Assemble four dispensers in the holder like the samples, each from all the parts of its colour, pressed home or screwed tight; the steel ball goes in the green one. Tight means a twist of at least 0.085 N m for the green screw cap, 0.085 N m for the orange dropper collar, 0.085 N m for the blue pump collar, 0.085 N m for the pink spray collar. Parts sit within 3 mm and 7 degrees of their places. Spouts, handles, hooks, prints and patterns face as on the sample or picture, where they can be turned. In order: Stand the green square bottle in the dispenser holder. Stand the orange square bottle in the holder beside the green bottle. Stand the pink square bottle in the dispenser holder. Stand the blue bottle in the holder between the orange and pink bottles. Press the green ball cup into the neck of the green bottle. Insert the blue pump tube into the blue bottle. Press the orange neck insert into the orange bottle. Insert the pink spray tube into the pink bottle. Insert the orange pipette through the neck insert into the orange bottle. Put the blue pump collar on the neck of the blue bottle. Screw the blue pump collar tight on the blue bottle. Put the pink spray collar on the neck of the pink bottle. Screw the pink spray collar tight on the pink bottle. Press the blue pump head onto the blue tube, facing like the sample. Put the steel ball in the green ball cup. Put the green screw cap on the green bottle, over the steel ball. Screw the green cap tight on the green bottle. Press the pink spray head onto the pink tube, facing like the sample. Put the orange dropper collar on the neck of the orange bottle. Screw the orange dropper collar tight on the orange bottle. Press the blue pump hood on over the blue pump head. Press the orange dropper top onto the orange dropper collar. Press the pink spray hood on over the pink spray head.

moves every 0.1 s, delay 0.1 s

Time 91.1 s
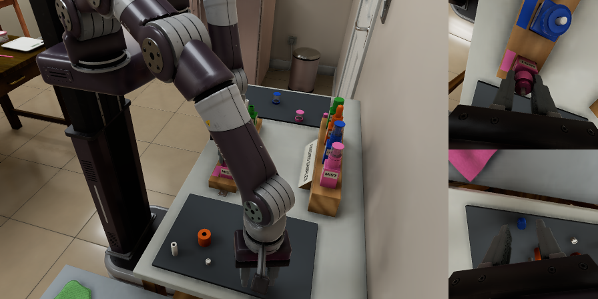C539 R520651337500600500400500496042e483547374 L506645420500600500598500480028e493525449

L499500501499555500500
L499500501499548500500
L499500501500537500500
L499499501500521500500
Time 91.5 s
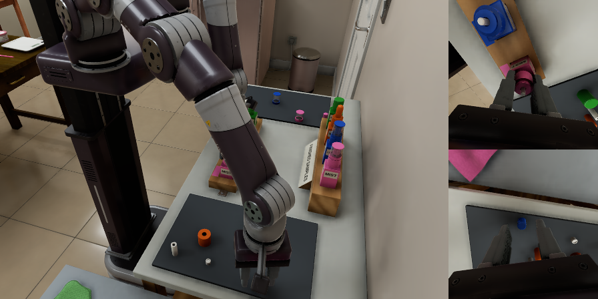C539 R520651337500600500400500496042e483547374 L506645421500600500552500415028e493525449

L499499501499508500500
hold
hold
L500499501500499500514
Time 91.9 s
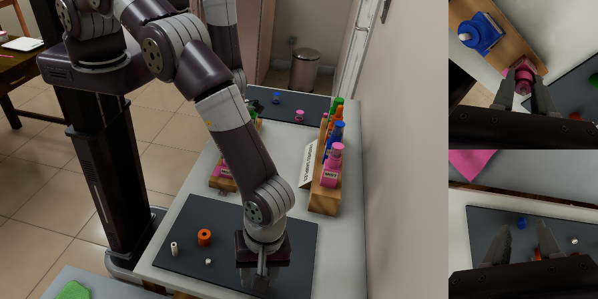C539 R520651337500600500400500496042e483547374 L506645421500600500534500406028e493525449

hold
hold
hold
hold
L499499501500491500500
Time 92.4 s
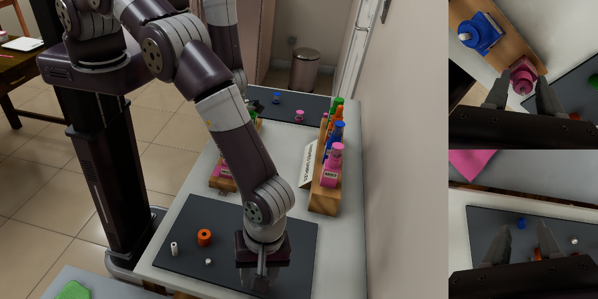C539 R520651337500600500400500496042e483547374 L506645420500600500535500406042e493525449

L499499501500480500500
L499499501500465500500
L499499501500451500500
L499499501500446500500
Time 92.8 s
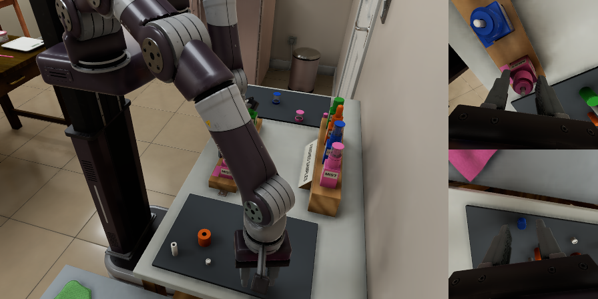C539 R520651337500600500400500496042e483547374 L506645420500600500563500422042e493525449

L499499501500444500500
L500499501500444500500
L500499502500444500500
L499499502500444500500
